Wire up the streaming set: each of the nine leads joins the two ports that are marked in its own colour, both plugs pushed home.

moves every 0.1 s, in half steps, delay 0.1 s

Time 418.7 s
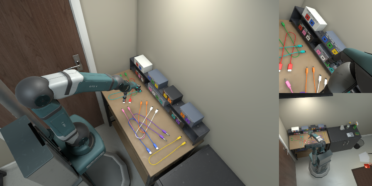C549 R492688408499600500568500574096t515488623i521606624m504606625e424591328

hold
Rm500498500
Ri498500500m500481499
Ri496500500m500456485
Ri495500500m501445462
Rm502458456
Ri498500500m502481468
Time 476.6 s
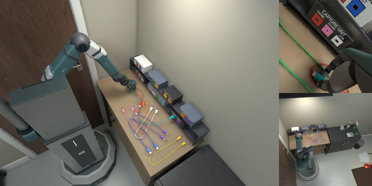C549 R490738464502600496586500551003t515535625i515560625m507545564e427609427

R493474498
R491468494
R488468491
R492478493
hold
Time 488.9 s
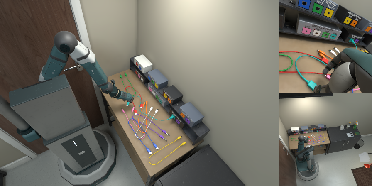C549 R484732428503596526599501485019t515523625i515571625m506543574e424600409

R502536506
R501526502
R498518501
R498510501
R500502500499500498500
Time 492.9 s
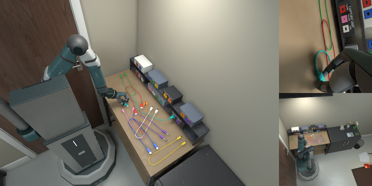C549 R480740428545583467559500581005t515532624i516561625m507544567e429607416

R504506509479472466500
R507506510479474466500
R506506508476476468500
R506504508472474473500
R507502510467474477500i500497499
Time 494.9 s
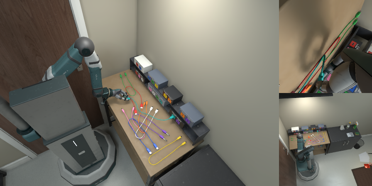C549 R482729439588538474518523596004t515533624i516560625m507545563e430610424

R468456580513486508500
R466464584513486508500t501512497i501488496m500500499
R467474583513486508500t502515496i502486495
R468482577512488509500t502513496i502487495
R471490567509488508500t502511497i502489497
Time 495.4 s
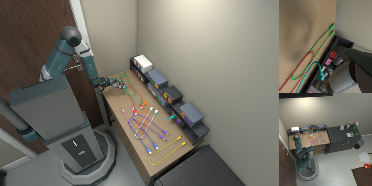C549 R474720460588547489505513599004t515533624i516560625m507545563e416601429

R476498558508490507500
R483502543505494504500
R491502522504496502500
hold
hold
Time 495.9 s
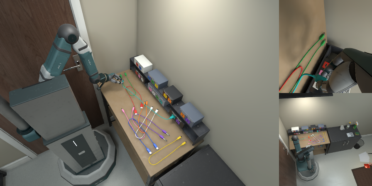C549 R470720469586550496500509600004t515533624i516560626m507545562e414601432

hold
B499500500
B495500500
B489500500
B484500500
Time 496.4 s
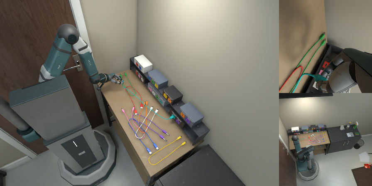C549 R471720467586550496500509600004t516533624i516560626m507545562e415601430

B478500499
B473500499
B468500499
B463500499
B458500499
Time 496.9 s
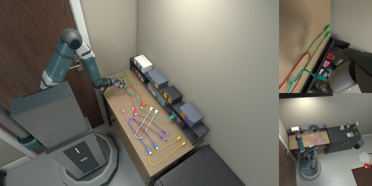C549 R479720454586550495500509600004t516533624i516560626m507545562e423601417

B454500499
B449500499
B445500499
B442500499
B438500498
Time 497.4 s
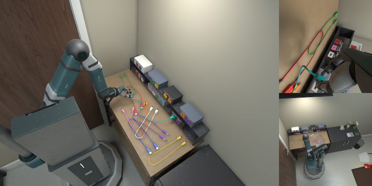C549 R494720429586550495501509600004t516533624i516560626m507545562e438601393

B435500498
B433500498
B431500499
B429500499
B428500498
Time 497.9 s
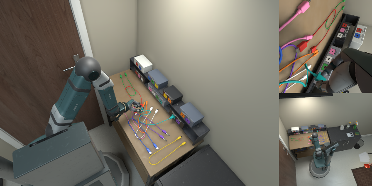C549 R514720397586550495501509600004t516533624i516560626m507545562e457601361

B426500498
B426500498
B426500498
B426500498
B426500499
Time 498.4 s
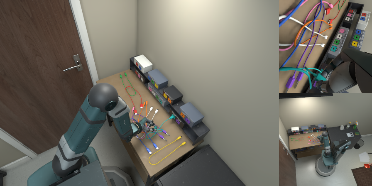C549 R535720362586550494502509600004t516533624i516560626m507545562e478601326

B428500499
B430500498
B432500498
R500500500500500500500 B433500499
B437500499
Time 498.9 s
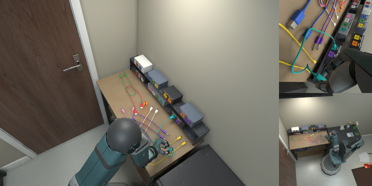C549 R554720328586550494502508600004t516533624i516560626m507545562e497601293

B440500499
B443500498
B447500499
B451500499
B456500499
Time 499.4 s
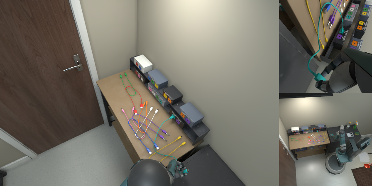C549 R570720301586550493503508600004t516533624i516560626m507545562e512601266

B460500499
B465500499
B470500499
B475500499
B481500500
